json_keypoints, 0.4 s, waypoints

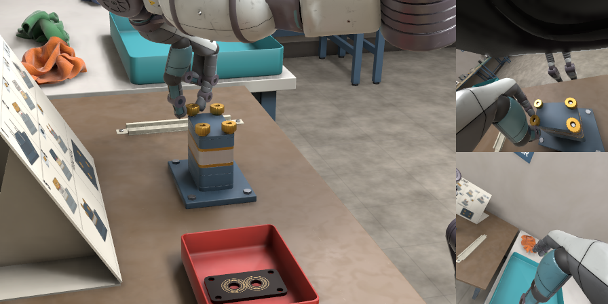R 545 -429 445, 0 0 -100, 100 0 0, 119, tips 21 -14 152, 30 130 154, 6 130 155. L 733 113 133, 0 0 -100, 77 63 0, 14, tips 22 -32 153, 24 -77 154, 9 -56 78. Camera 837 1342 585, -12 -91 -40, -99 13 1
{"right": {"points": [544.6, -428.9, 564.9, 475.5, -428.8, 444.7, 614.5, -429.0, 445.2], "thumb": [21.3, -13.5, 151.9], "index": [30.0, 129.6, 153.6], "middle": [5.7, 130.3, 154.5]}, "left": {"points": [732.4, 113.7, 253.1, 746.0, 123.8, 133.1, 719.9, 102.5, 133.1], "thumb": [21.9, -32.1, 153.4], "index": [23.9, -76.6, 154.2], "middle": [8.8, -56.0, 78.4]}}

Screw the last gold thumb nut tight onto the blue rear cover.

{"right": {"points": [544.5, -429.2, 564.3, 475.0, -429.1, 444.4, 614.0, -429.2, 444.3]}, "left": {"points": [732.9, 113.9, 252.9, 746.0, 126.7, 132.9, 720.9, 100.4, 132.9], "thumb": [22.1, -31.1, 153.4], "index": [23.3, -82.1, 155.2], "middle": [8.8, -55.0, 84.4]}}
